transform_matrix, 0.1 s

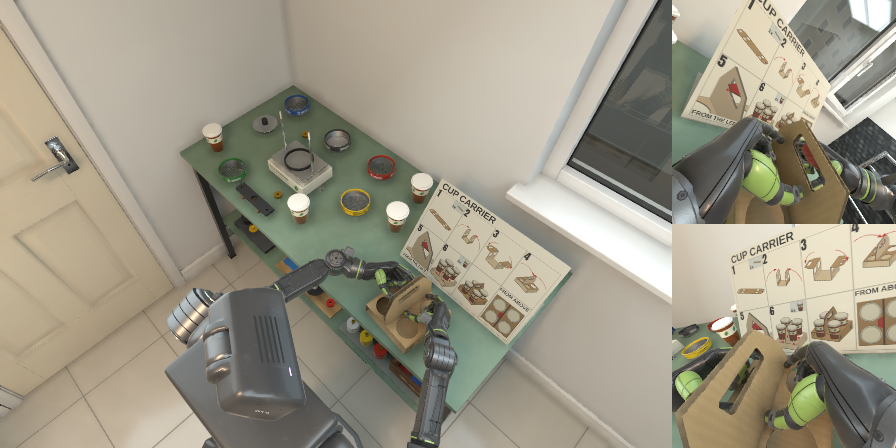R 542 -8 65, 9 79 -61, 99 -12 0, 47, tips 15 4 124, 15 89 126, 6 43 74, -10 40 66, -22 39 60. L 535 40 94, -12 -98 -15, -99 12 1, 47, tips 15 -5 125, 15 -89 126, 6 -43 74, -10 -40 66, -21 -39 60. Base. Camera -12 -273 1266, 40 43 -81, 71 -70 -3
right matrix: 0.077 0.993 0.093 0.542 0.605 -0.121 0.787 -0.008 0.792 -0.005 -0.610 0.065; gripper: 0.047; thumb: 0.015 0.004 0.124; index: 0.015 0.089 0.126; middle: 0.006 0.043 0.074; ring: -0.010 0.040 0.066; little: -0.022 0.039 0.060
left matrix: -0.010 -0.993 -0.117 0.535 -0.154 0.117 -0.981 0.040 0.988 0.008 -0.154 0.094; gripper: 0.047; thumb: 0.015 -0.005 0.125; index: 0.015 -0.089 0.126; middle: 0.006 -0.043 0.074; ring: -0.010 -0.040 0.066; little: -0.021 -0.039 0.060
base: 0.000 0.000 0.000

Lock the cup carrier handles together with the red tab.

right thumb: 0.016 0.005 0.124; index: 0.015 0.089 0.125; middle: 0.006 0.044 0.074
left matrix: -0.008 -0.993 -0.117 0.535 -0.130 0.117 -0.985 0.035 0.991 0.007 -0.130 0.094; thumb: 0.016 -0.005 0.125
